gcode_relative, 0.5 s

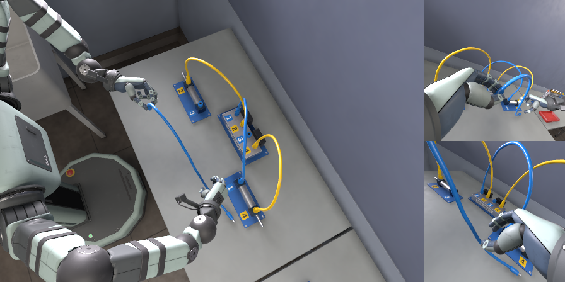R 537 -289 134, -10 46 -88, 97 23 1, 30, tips 13 18 104, 20 61 105, 5 60 105, -8 34 55. L 462 -18 268, 13 -97 -19, -99 -13 1, 8, tips 13 -30 104, 20 -51 105, 5 -50 105, -8 -36 47. Base. Camera 452 -400 1009, 17 26 -95, 91 -42 5

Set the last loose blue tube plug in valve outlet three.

T1 G91 G1 X19.0 Y-81.9 Z-44.0 A1.3 B0.3 C-0.4 S29.8
T1 M100 (thumb) -0.5 -5.8 0.6
T1 M100 (index) 0.0 2.0 0.3
T1 M100 (middle) 0.0 3.9 0.5
T1 M100 (ring) 0.0 -0.2 2.0
T2 G91 G1 X-4.0 Y19.1 Z55.5 A-8.1 B-1.9 C-2.3 S0.0
